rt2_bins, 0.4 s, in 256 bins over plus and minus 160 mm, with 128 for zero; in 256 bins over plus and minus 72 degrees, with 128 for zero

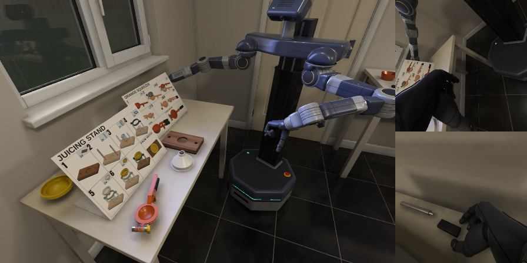R 554 -685 19, 51 36 -78, 52 -85 -6, 24, tips 15 20 124, 15 74 125, 6 43 74, -10 40 66, -21 39 60. L 411 208 114, 26 -17 -95, 55 84 0, 70, tips 15 11 123, 15 -105 124, 6 -43 74, -10 -40 66, -21 -39 59. Base. Camera 1134 510 671, -55 -62 -57, -73 68 -3

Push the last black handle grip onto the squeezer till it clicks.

0 132 130 125 128 128 128 192 128 128 128 128 128 128 128 128 128 128 128 128 128 128 128 128 128 128 128 128 128 68 128 128 128 128 128 128 128 128 128 128 128 128 128 128 128 128 128 128
